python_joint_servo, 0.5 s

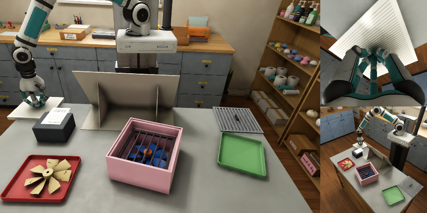R joints 61 52 93 0 35 37, 333 -495 33, 0 0 -100, -14 -99 0, 14, tips 0 -15 146, 10 -2 147, 11 12 146, -8 11 146, -7 -2 149. Torso joints 804. Base. Camera 1216 -33 599, -82 13 -56, 13 99 5
arm.servo_j([1.068, 0.914, 1.624, 0.003, 0.605, 0.644])
arm.gripper.move(0.014)
arm.move_thumb(0.000, -0.015, 0.146)
arm.move_index(0.010, -0.002, 0.147)
arm.move_middle(0.011, 0.012, 0.146)
arm.move_ring(-0.008, 0.011, 0.146)
arm.move_little(-0.007, -0.002, 0.149)
torso.move(0.804)
base.move(0.000, 0.000, 0.000)

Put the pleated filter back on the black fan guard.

arm.servo_j([1.067, 0.857, 1.647, 0.005, 0.636, 0.644])
arm.gripper.move(0.000)
arm.move_thumb(0.000, -0.011, 0.144)
arm.move_index(0.002, -0.001, 0.142)
arm.move_middle(0.005, 0.009, 0.144)
arm.move_ring(-0.003, 0.004, 0.142)
arm.move_little(0.006, 0.001, 0.143)
